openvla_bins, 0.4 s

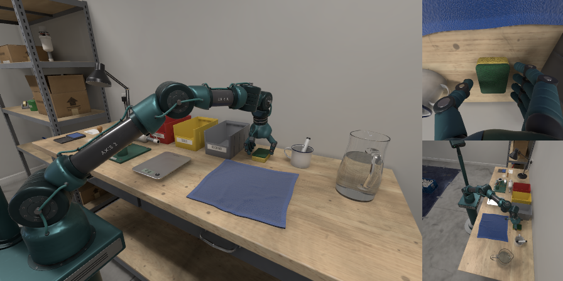R 233 42 929, 15 82 55, -85 -17 50, 76, tips 0 -48 145, 35 46 147, 12 46 146, -12 46 147, -35 46 147. Camera 423, -2 -94 -35

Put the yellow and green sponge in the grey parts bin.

130 140 136 128 128 128 154 128 128 128 128 128 128 128 128 128 128 128 128 128 128 128
